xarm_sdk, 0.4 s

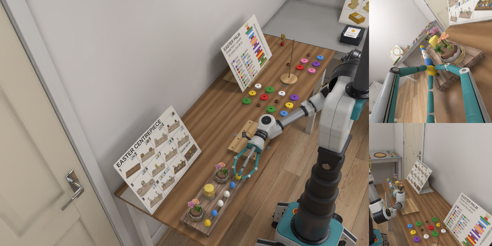R 333 159 59, 1 96 -29, 26 -28 -92, 24, tips 0 -18 199, 17 10 199, -15 9 200. Base. Camera -114 1028 1388, 46 -54 -70, -82 -56 -10
arm.set_servo_cartesian([333.2, 158.7, 59.4, -107.4, -14.6, 4.0])
arm.set_gripper_position(118)
arm.move_thumb(0.0, -17.6, 199.2)
arm.move_index(17.2, 10.2, 199.1)
arm.move_middle(-15.4, 9.3, 199.8)
base.move(0.0, 0.0, 0.0)

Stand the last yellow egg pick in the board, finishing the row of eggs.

arm.set_servo_cartesian([333.2, 158.6, 59.4, -107.4, -14.6, 4.0])
arm.set_gripper_position(147)
arm.move_thumb(0.0, -21.6, 199.3)
arm.move_index(19.7, 11.5, 199.4)
arm.move_middle(-18.5, 10.8, 200.1)
